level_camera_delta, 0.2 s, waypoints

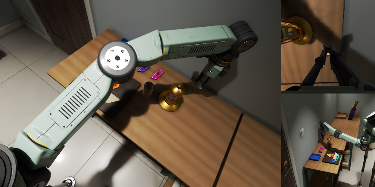R 319 512 344, 0 100 0, 63 0 78, 10. Base. Camera 603, 9 88 47, 99 -10 0

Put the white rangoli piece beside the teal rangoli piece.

R498461499500503500496 B500500500
